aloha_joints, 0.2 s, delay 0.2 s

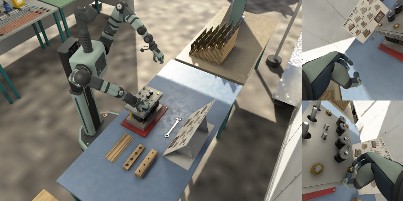R joints 144 34 15 111 8 -9 -54, 521 -212 195, -1 0 -100, 82 57 -1, 14, tips 14 20 91, 14 57 91, 5 37 62, -8 34 55. L joints 162 26 14 119 17 -9 -29, 500 203 282, 0 0 -100, -96 29 0, 14, tips 14 -21 90, 14 -59 91, 5 -36 62, -8 -34 56. Torso joints 723. Base. Camera 907 -1174 1428, -22 64 -74, 95 31 -1
[2.821, 0.459, 0.252, 2.075, 0.299, -0.154, -0.500, 0.17, 0.014, -0.021, 0.090, 0.014, -0.059, 0.091, 0.005, -0.036, 0.062, -0.008, -0.034, 0.056, 2.515, 0.589, 0.253, 1.935, 0.139, -0.148, -0.940, 0.18, 0.014, 0.020, 0.091, 0.014, 0.057, 0.091, 0.005, 0.037, 0.062, -0.008, 0.034, 0.055, 0.723, 0.000, 0.000, 0.000]

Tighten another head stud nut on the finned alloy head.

[2.821, 0.458, 0.252, 2.075, 0.299, -0.153, -0.500, 0.17, 0.014, -0.021, 0.090, 0.014, -0.058, 0.092, 0.005, -0.036, 0.062, -0.008, -0.034, 0.056, 2.502, 0.612, 0.264, 1.917, 0.134, -0.184, -1.002, 0.07, 0.014, 0.023, 0.090, 0.015, 0.049, 0.091, 0.005, 0.037, 0.062, -0.008, 0.034, 0.055, 0.723, 0.000, 0.000, 0.000]
